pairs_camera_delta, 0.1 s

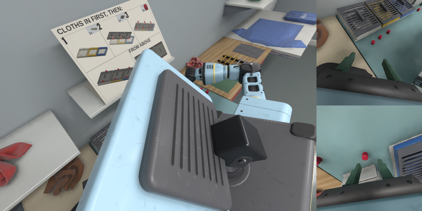R 185 -90 1054, -7 47 88, -80 50 -33, 48. L -207 344 612, 6 -2 100, 99 -8 -6, 79. Base. Camera 821, -9 -64 -76

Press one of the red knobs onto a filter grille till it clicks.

R: position x=+5 y=+0 z=+4 rotation rx=-0.2 ry=+0.6 rz=-0.5 | L: position x=+0 y=+0 z=+0 | base forward=+0 left=+0 turn_left=+0.0
